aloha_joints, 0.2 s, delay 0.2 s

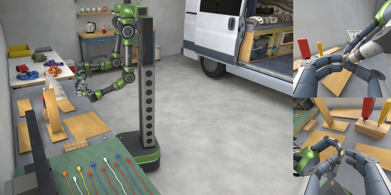R joints -11 5 91 65 -94 44, 518 39 211, 37 61 -70, 74 -65 -18, 16, tips 0 -17 146, 12 16 147, -12 16 147. L joints 4 -6 77 88 -78 -22, 534 57 191, 82 -57 -4, -57 -81 -12, 0, tips 0 8 129, 12 -8 131, -12 -5 129. Torso joints 750. Base. Camera 341 2073 1045, -20 -88 -43, -97 22 -1
[0.068, -0.100, 1.338, 1.534, -1.355, -0.388, 0.00, 0.000, 0.008, 0.129, 0.012, -0.008, 0.131, -0.012, -0.005, 0.129, -0.187, 0.081, 1.583, 1.139, -1.632, 0.774, 0.13, 0.000, -0.017, 0.146, 0.012, 0.016, 0.147, -0.012, 0.016, 0.147, 0.750, 0.000, 0.000, 0.000]

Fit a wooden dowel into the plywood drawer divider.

[0.069, -0.100, 1.338, 1.534, -1.355, -0.389, 0.00, 0.000, 0.006, 0.129, 0.012, -0.004, 0.129, -0.012, -0.006, 0.129, -0.194, 0.084, 1.571, 1.138, -1.622, 0.769, 0.13, 0.000, -0.017, 0.146, 0.012, 0.017, 0.147, -0.012, 0.017, 0.147, 0.750, 0.000, 0.000, 0.000]
